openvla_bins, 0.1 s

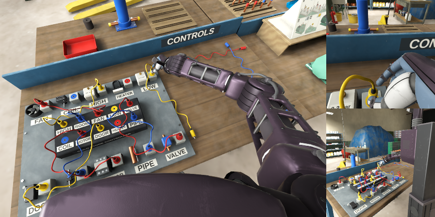R -45 -187 693, -60 29 74, 14 -88 46, 11, tips 13 22 104, 13 56 105, 6 36 60, -8 34 52, -18 33 48. Base. Head 0 62. Camera 609, 0 -47 -88

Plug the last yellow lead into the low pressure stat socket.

128 128 128 128 128 128 17 128 128 128 128 128 128 128 128 128 128 128 128 128 128 128 128 128 128 128 128
